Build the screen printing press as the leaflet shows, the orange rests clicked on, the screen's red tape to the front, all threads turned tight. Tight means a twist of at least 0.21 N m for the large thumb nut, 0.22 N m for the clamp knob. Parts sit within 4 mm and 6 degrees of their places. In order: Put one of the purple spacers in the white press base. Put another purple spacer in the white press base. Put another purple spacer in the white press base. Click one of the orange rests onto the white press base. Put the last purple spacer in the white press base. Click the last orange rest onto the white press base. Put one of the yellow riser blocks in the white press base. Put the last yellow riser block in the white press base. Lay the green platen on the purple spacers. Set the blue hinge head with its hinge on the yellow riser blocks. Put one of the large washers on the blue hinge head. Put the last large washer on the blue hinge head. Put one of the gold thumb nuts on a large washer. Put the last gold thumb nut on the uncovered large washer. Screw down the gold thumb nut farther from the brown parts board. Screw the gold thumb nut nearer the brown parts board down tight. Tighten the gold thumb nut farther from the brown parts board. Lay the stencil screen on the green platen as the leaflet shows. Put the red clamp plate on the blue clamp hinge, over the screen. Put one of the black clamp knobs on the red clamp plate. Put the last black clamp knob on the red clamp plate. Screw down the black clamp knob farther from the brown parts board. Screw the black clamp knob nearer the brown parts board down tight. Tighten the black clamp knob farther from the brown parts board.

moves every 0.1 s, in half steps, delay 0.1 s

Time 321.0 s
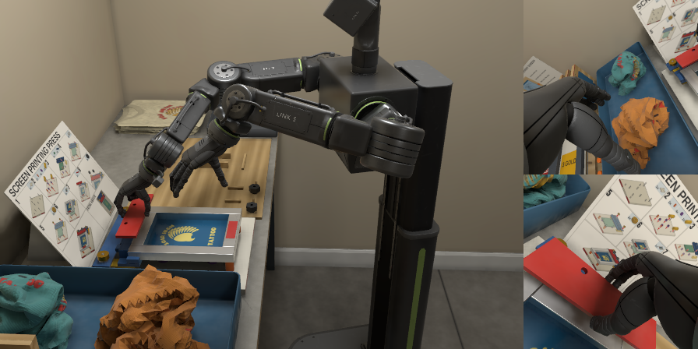C529 R415707576500600500400500507047t512510604i520569606m506570605r492535547l482535542e474642639 L467651513500600500598500519081t513510603i518411604m503410605r489410602l476412586e557615481

hold
hold
R501498503
hold
R502500504500502500500
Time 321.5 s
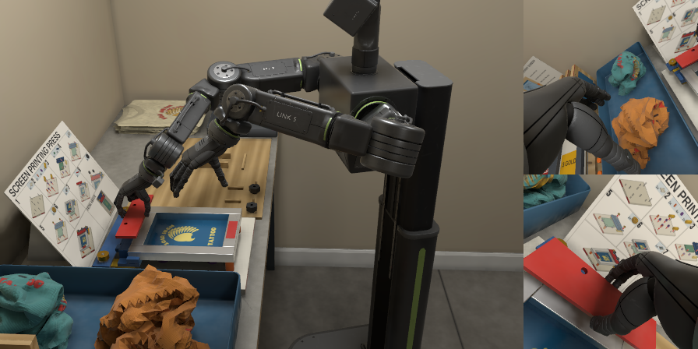C529 R415707576500600500400500507047t512510604i520569606m506570605r492535547l482535542e474642639 L467651512500600500598500519081t513510603i518411604m503410605r489410602l476412586e557615481

R503504507
R504508505499502502500
R504512505
R502520504
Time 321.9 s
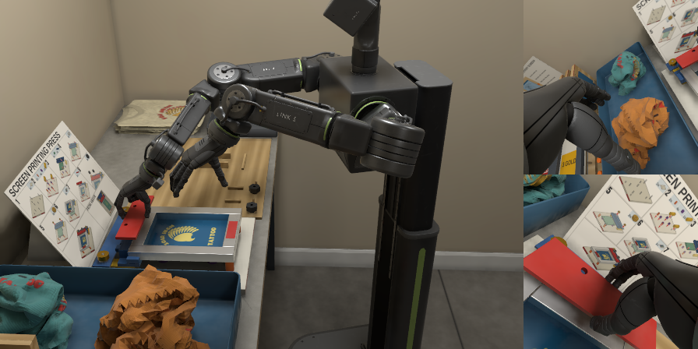C529 R415709576500600500400500508047t512510604i520569606m506570605r492535547l482535542e474643639 L467651513500600500598500519081t513510603i518411604m503410605r489410602l476412586e557615481

R502530504
R502538504
R501538503
R501524503
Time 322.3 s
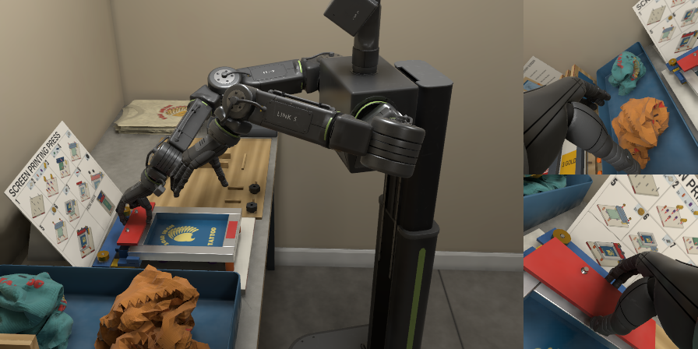C529 R415715576500600500400500508047t512509604i520569606m506569605r492535547l482535542e475647638 L467651513500600500598500519081t513510603i518411604m503410605r489410602l476412586e557615481

hold
R502500504
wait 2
Rt501509500i499496500m500497500
Rt500501500i500500501m500500501
Rt500499500i500501500m500501500
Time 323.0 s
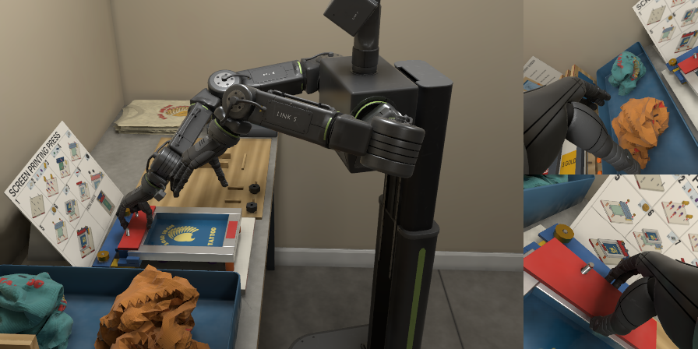C529 R415716576499600500400499508050t512508604i520570606m506570606r492535547l482535542e475648638 L467651513500600500598500519081t513510603i518411604m503410605r489410602l476412586e557615481

R504492505t500499500i500502500m500502500
R513474509500492500500t500498500
R527458517500480500500t500498500i500503500m500503500e489460543
R553462536500458500500t500493500i500507500m500507500r500500502l500499503
R579478555501438498500r500499503
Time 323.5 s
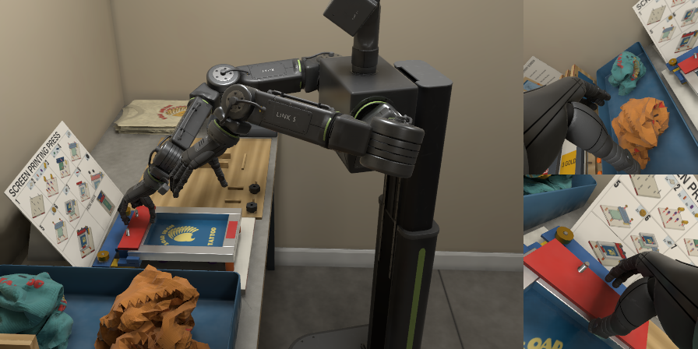C529 R419711578499600500400499497057t512505605i520574606m506574606r492535548l482535543e473642645 L467651512500600500598500519081t513510603i518411604m503410605r489410602l476412586e557615481

R596492566501424498500i500504499r500497504l501498505
R604496568499418497500r500499505l500500503e509468631
R606498568499416497500l500500503
R608498569499416497500r500501503
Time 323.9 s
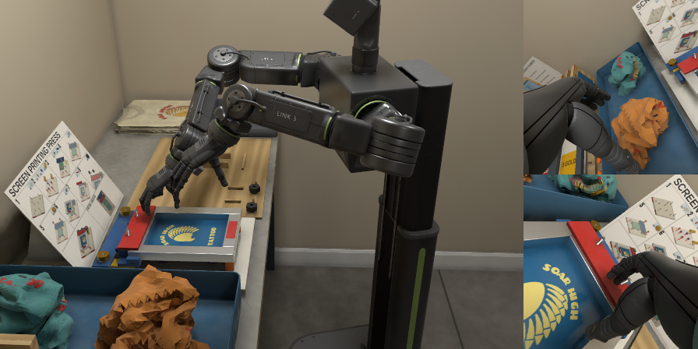C529 R436710589499600500412499453065t512500605i520578605m506578606r492534553l482534548e474637668 L467651513500600500598500519081t513510603i518411604m503410605r489410602l476412586e557615481

R606498568499416497500r500500502
R606498568499416497500
R605500569499418497500l500500501e539478589
R605498569499418497500l501499501e540492582
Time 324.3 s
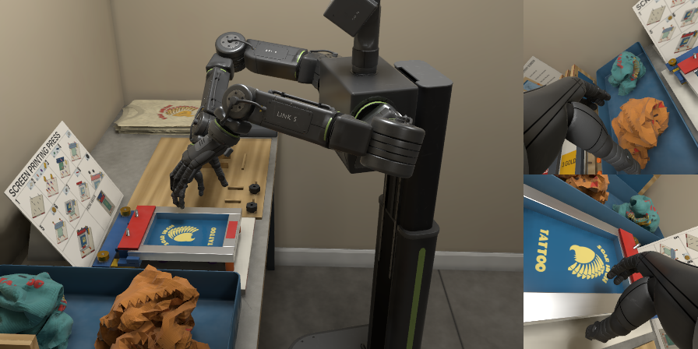C529 R451710599499600500440500420066t512500605i520578605m506578606r492534555l482534549e478634683 L467651513500600500598500519081t513510603i518411604m503410605r489410602l476412586e557615481

R605498567499418497500e543508582
R605500567498416499500e549528583
R605500567498416499500e548532571
R605500567498416499500
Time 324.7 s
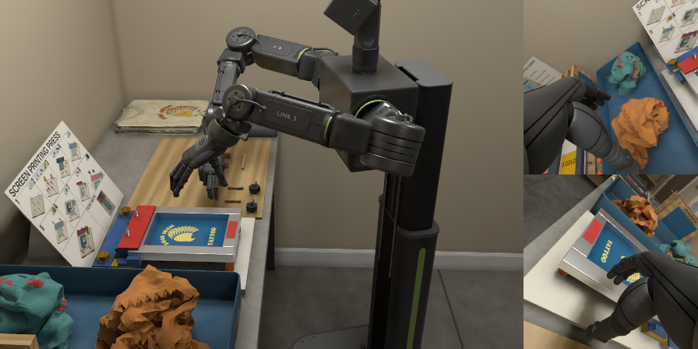C529 R469710611500600500485500401066t512500605i520578605m506578606r492534555l482533550e486634698 L467651513500600500598500519081t513510603i518411604m503410605r489410602l476412586e557614481

R602502563499416497500
R596514558501420498500
R574542544501438498500
R551572532501460498500
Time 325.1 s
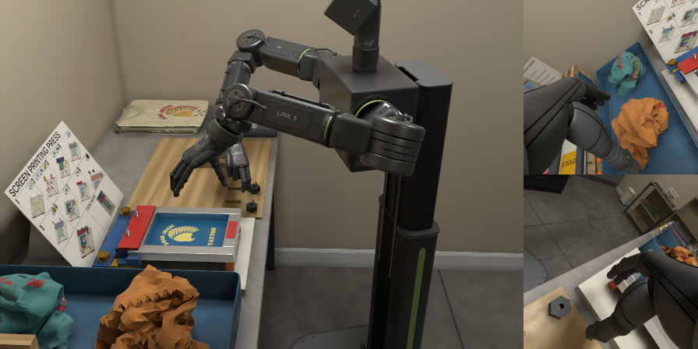C529 R487713622499600500536501407066t512500605i520578605m506578606r492534555l482533550e495641709 L467651513500600500598500519081t513510603i518411604m503410605r489410602l476412586e557615481

R529582518e490536489
R513574509e486528484
R507548504
hold
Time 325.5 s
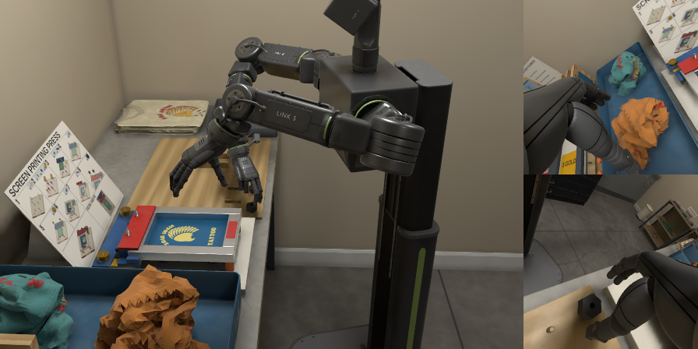C529 R490725624500600501544500410066t512500605i520578605m506578606r492534555l482533550e494645707 L467651513500600500598500519081t513510603i518411604m503410605r489410602l476412586e557615481

hold
hold
hold
hold
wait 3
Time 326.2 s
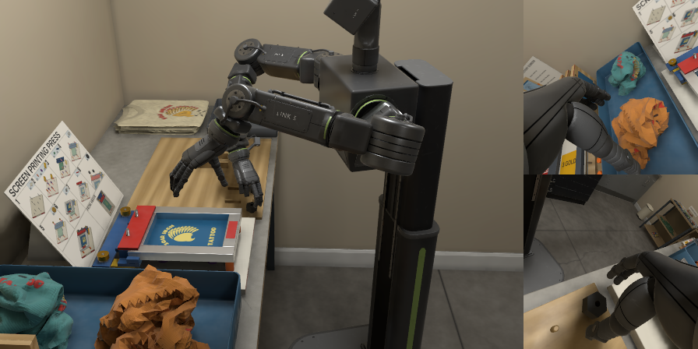C529 R490726625500600501544501410066t512500605i520578605m506578606r492534555l482533550e493646707 L467651513500600500598500519081t513510603i518411604m503410605r489410602l476412586e557614481

hold
R501516503t500505500i499494500m499495500
R499534502498500499500
R499540502t500505500i500494500m500495500
R500534500t500505500i500495500m500495500
R502520501t500505500i500495500m500495500
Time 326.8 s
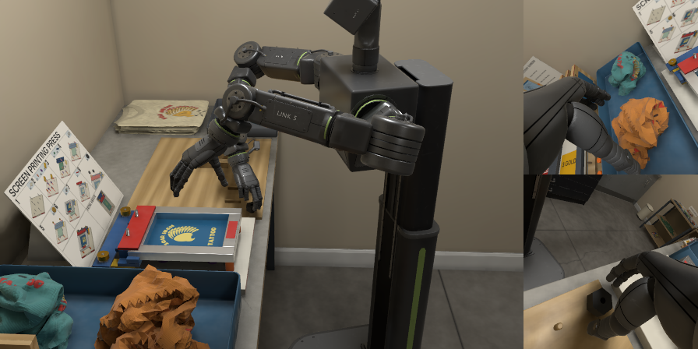C529 R490732625501600500544500410055t513505605i520572605m505573606r492534555l482533550e492650705 L467651513500600500598500519081t513510603i518411604m503410605r489410602l476412586e557614481

Rt500504500i500495500m500495500
Rt500504500i500495500m500495500
Rt500504500i500495500m500495500
Rt500504500i500495500m500494500
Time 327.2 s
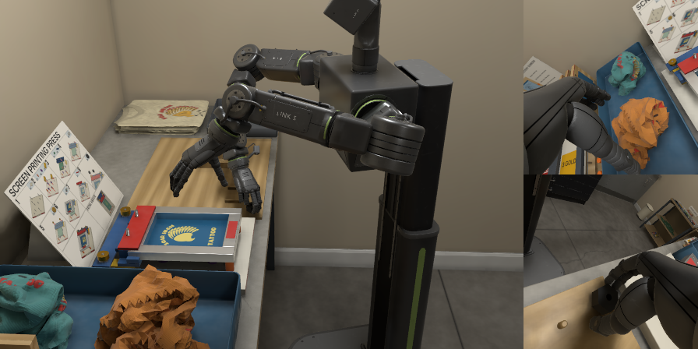C529 R490734625501600500544500410043t513510605i520565605m505567606r492534555l482533550e492650705 L467651513500600500598500519081t513510603i518411604m503410605r489410602l476412586e557614481

Rt500504500i500495500m500494500
Rt500504500i500495500m500494500
Rt500504500i500501500m500494500
R502500501t500504500i500501500m500499499
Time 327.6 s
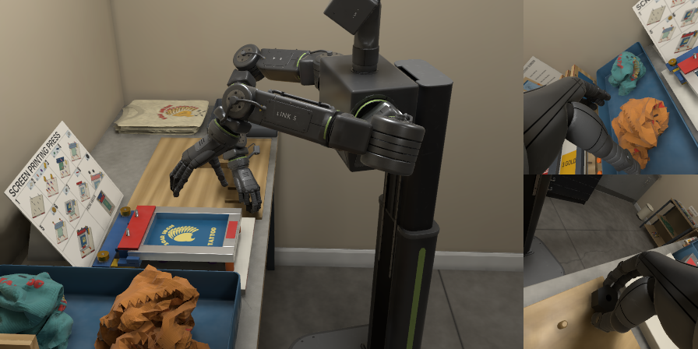C529 R490733625501600500544500410033t513515605i520561605m505560606r492534555l482533550e492650705 L467651513500600500598500519081t513510603i518411604m503410605r489410602l476412586e557614481

Rt500505500m500500499
Rt500501500i500499500m500497499
Rt500505499i500497500m500494499
Rt501511498i499494499m500491498r500500498l500500498
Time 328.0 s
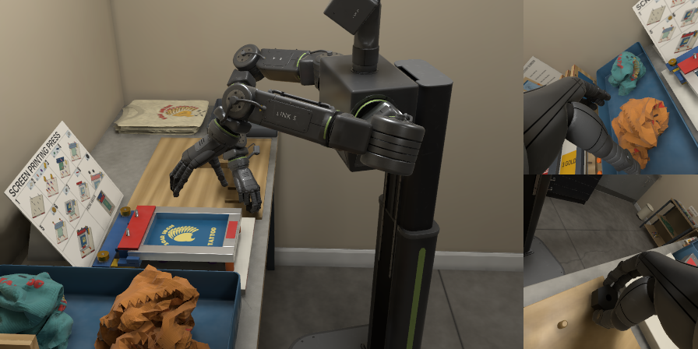C529 R490734625501600500544500410030t513518605i520561605m505560606r492534555l482533550e492650705 L467651513500600500598500519081t513510603i518411604m503410605r489410602l476412586e557614481

Rt501514497i499492499m500490497
R502496501r500500497
R502490501t501515497m500490497l501500498
R502482501t501515496i499493498r500500498
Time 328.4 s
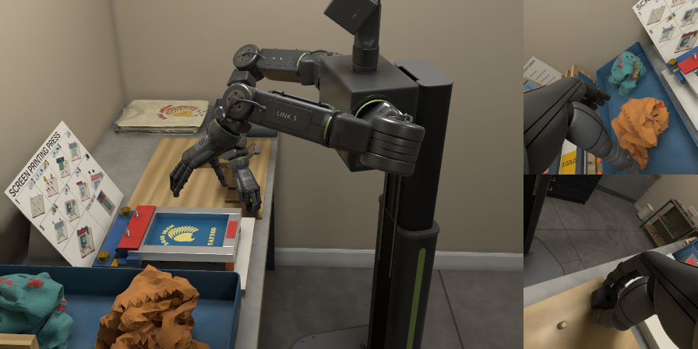C529 R490733625501600500544500410028t513518605i520560606m505559606r492534552l482533547e492650705 L467651513500600500598500519081t513510603i518411604m503410605r489410602l476412586e557614481

R502474501r500500498l501500498
R498458499r500500498l500500498
R489434495e504466509
R461426483499510502500r500500498l500500498
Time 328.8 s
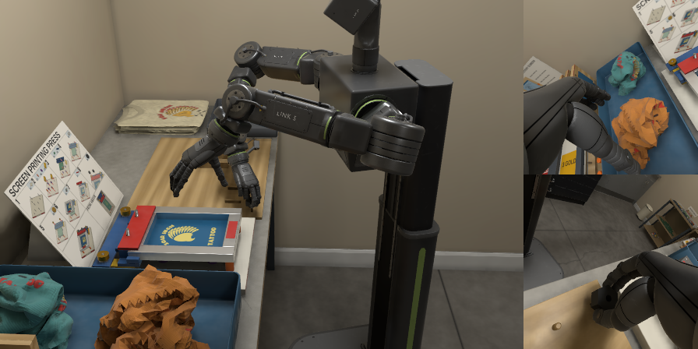C529 R490728625500600500544500410028t513518604i520559605m506558606r492533550l483533545e493649706 L467651513500600500598500519081t513510603i518411604m503410605r489410602l476412586e557614481

R425430462499524502500
R392446446500536500500
R373460436500540500500i500494499r500501499l500501499e452484441
R365468433500542500500e449484427
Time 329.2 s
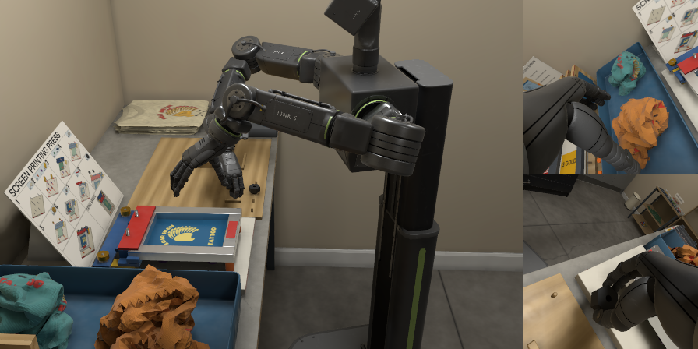C529 R473716617500600500527500404028t513518604i520559605m506558606r492534549l482533544e488643701 L467651513500600500598500519081t513510603i518411604m503410605r489410602l476412586e557615481

R360470433499542502500e451484424
R360470433499542502500e455490422
R362470434499542502500t500515497r499501499l500501500e456498413
R363472432499542502500e461498409
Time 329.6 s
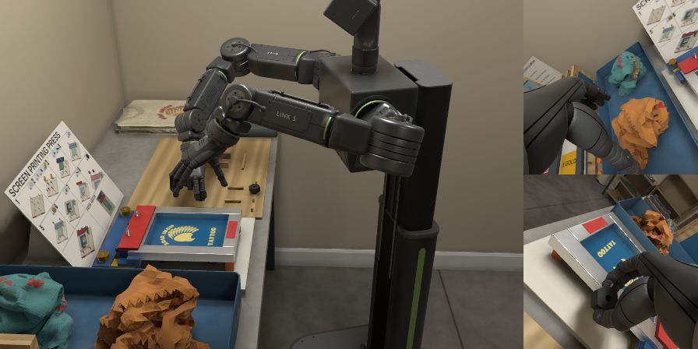C529 R449711605501600500503500400028t513518604i521559605m506558606r492534548l482534543e480641688 L467651513500600500598500519081t513510603i518411604m503410605r489410602l476412586e557615481

R363474432501542503500e463502398
R367474434500540504500e468506394
R377476440500538504500e473508393
R396480451500532504500
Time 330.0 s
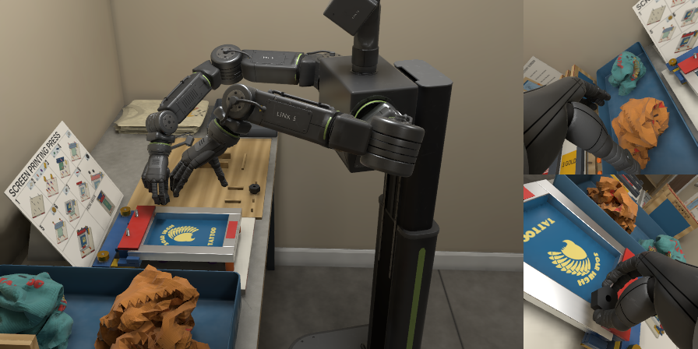C529 R428707595501600500482500402028t513518604i521559605m506558606r491535547l482535543e475641675 L467651513500600500598500519081t513510603i518411604m503410605r489410602l476412586e557615481

R419482460500526504500
R445488475499518502500
R470494488
hold
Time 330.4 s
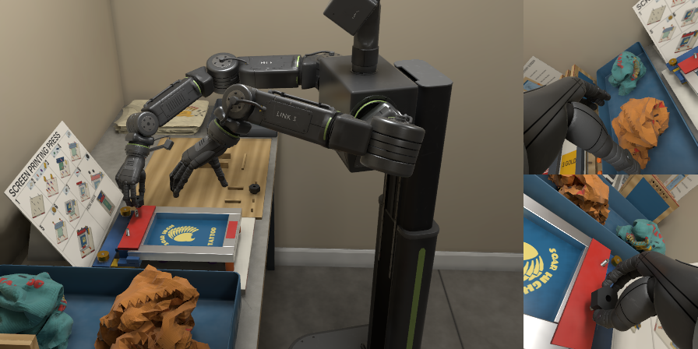C529 R414704588501600500468500405028t513518605i521559605m506558606r491535547l482535543e473643659 L467651512500600500598500519081t513510603i518411604m503410605r489410602l476412586e557615481

R499500502501502503500
hold
hold
hold
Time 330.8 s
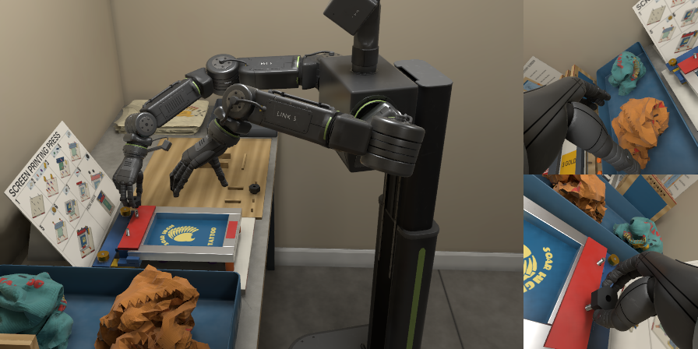C529 R413705588500600500467500406028t513518605i521559605m506558606r491535547l482535543e473643659 L467651513500600500598500519081t513510603i518411604m503410605r489410602l476412586e557615481

hold
hold
Rt501516496r500501499
R504498505
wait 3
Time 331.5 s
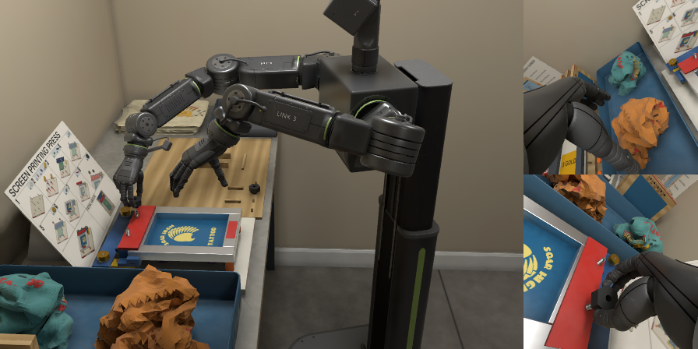C529 R413705588499600500467500406028t513518604i521559605m506558606r491536547l482535543e473643659 L467651513500600500598500519081t513510603i518411604m503410605r489410602l476412586e557615481

hold
R502506501
R500516500498500499500
R500522500
R502524501
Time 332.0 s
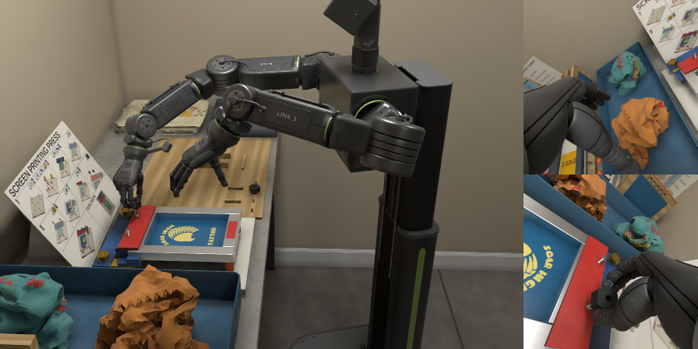C529 R413706588500600500467500406028t513518604i521559605m506558606r491536547l482535543e473644659 L467651513500600500598500519081t513510603i518411604m503410605r489410602l476412586e557615481

R502522504
R503520502
R503514502
hold
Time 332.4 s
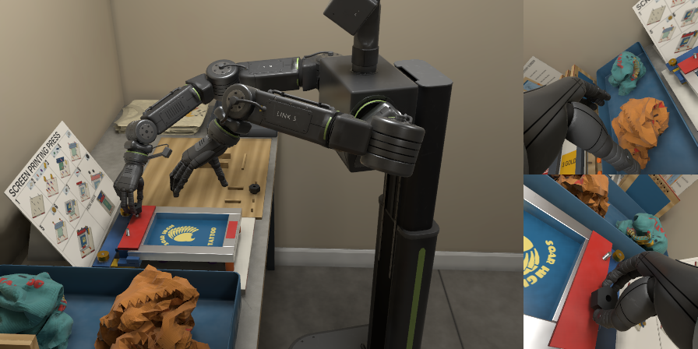C529 R413710588500600499467500406028t513518604i521559605m506558606r491536547l482535543e473647658 L467651513500600500598500519081t513510603i518411604m503410605r489410602l476412586e557615481

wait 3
R502498501t501508499i499497500m500495499
R502496501t500501500i500500501m500499500
Rt500499500i500501500m500501500
R504492505500498500500t500499500i500502500m500502500
R517470513500494500500t500499499i500502499m500502499
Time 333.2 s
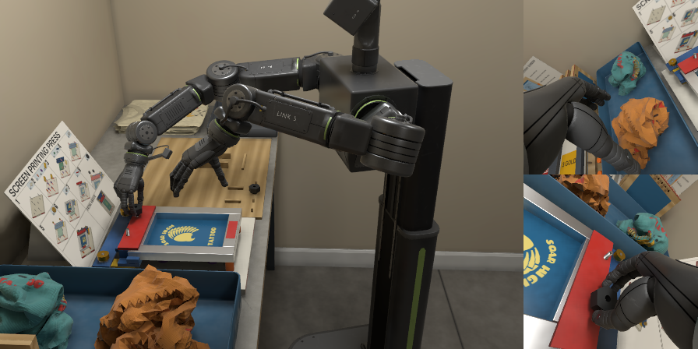C529 R413711588500600500467500406031t513516605i521560606m506560606r491536547l482535543e473647658 L467651513500600500598500519081t513510603i518411604m503410605r489410602l476412586e557615481

R534450529500486500500t500498500i500503500m500503500e500460545
R568454557500472500500t500492500i500508500m500509499r500499503l500500501
R598474584500458500500t500489500i500511500m499512499l500498505
R619490600500448500500t500492500i499509500m499509499r500499506l500499503
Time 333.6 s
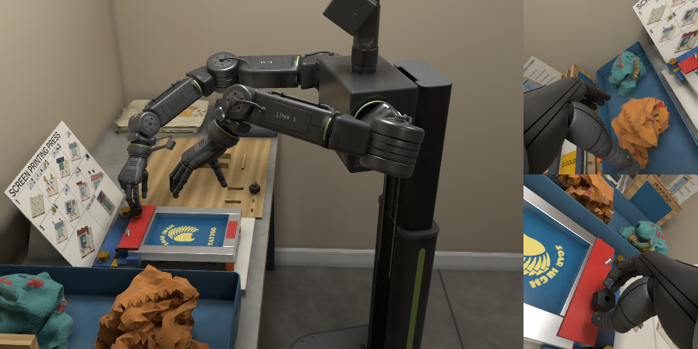C529 R418705592500600500474500403039t513513605i521564606m506565606r491536547l482535543e473642665 L467652512500600500598500519081t513510603i518411604m503410605r489410602l476412586e557615481

R626496604501444498500e540498623 Le496496502
R628498605501444498500l500500501e547500616
R628498605501444498500m500499500r500500502e553502607
R628500605500444496500l500500501e558502599
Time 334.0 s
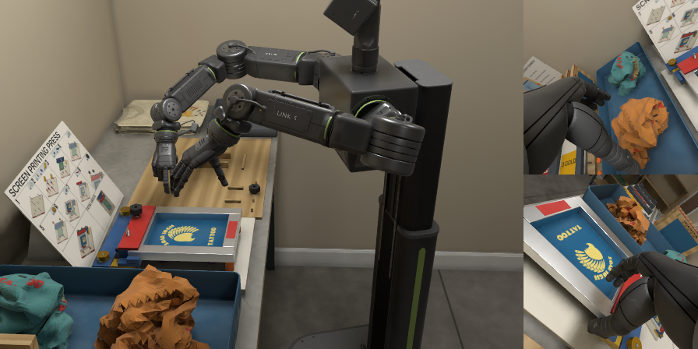C529 R441704611499600500509500400055t513505604i520573606m505574605r492534553l482533547e482640692 L467651513500600500598500519081t513510603i518411604m503410605r489410602l476412586e557614481

R629500606500442496500l501500501
R629500606500442496500r500500501l501500501
R628498605501444498500l500500501
R629498603501444498500r500499501l500500501
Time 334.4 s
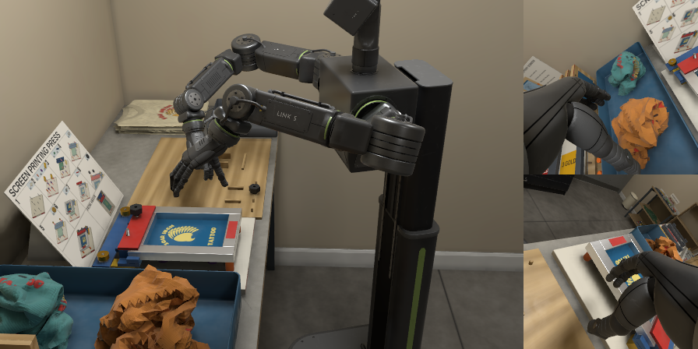C529 R463703629499600500542500409055t513505604i520573606m505573605r492534555l482533548e495641709 L467651513500600500598500519081t513510603i518411604m503410605r489410602l476412586e557614481

R627504602501444498500l500500501e578506571
R622524599502444497500e572508555
R610548589502448497500l500500501e564510545
R580580565502464497500
